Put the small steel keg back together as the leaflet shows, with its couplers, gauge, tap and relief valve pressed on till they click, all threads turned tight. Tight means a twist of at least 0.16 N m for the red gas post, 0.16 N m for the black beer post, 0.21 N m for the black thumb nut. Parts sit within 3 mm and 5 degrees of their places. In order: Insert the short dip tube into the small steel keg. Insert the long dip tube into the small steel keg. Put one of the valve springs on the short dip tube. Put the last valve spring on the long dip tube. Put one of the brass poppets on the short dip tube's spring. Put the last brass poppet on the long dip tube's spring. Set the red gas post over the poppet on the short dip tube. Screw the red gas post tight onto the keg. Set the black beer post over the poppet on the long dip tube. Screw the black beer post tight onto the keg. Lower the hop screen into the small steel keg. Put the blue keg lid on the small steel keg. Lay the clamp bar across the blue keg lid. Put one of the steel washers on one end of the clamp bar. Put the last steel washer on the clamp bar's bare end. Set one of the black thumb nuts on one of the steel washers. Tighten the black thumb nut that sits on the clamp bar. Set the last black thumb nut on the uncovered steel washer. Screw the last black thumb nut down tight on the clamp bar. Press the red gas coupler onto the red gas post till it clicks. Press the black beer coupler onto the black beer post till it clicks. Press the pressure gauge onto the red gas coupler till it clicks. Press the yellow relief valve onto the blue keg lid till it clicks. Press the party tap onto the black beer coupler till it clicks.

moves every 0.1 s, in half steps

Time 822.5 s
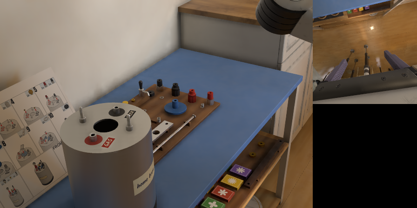C530 R631599504500600501555499583110e561563450

hold
B503499501
B510495504
B521489507
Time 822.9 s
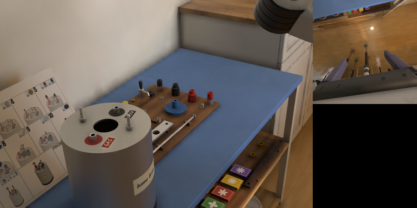C530 R629599505500600501555499584110e560563451

B532484511
B541479514
B549476517
B555473519
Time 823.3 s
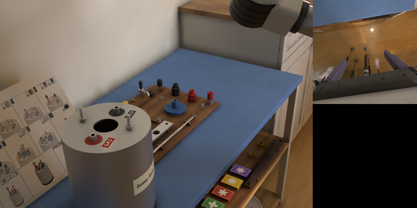C530 R614599520500600501551499586110e549563461

B559471520
B561469521
B562469521
B560471521
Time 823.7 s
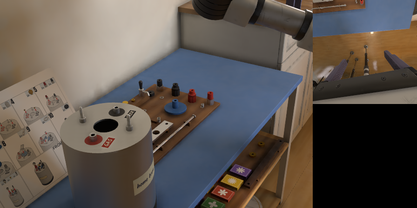C530 R592599539500600501546499589110e531563476

B556473520
B550475518
B543478515
B535483512
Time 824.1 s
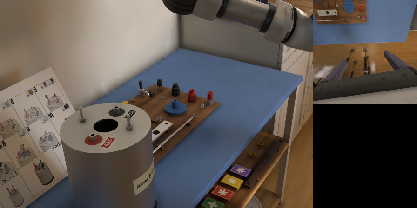C530 R573599553500600500541499591110e514563488

B525488508
B514493505
hold
hold
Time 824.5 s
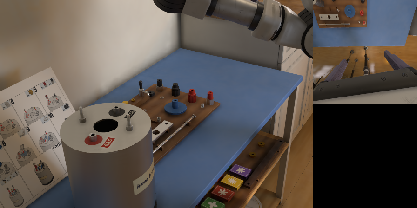C530 R568599557500600501540499592110e509563492

hold
hold
hold
hold
hold
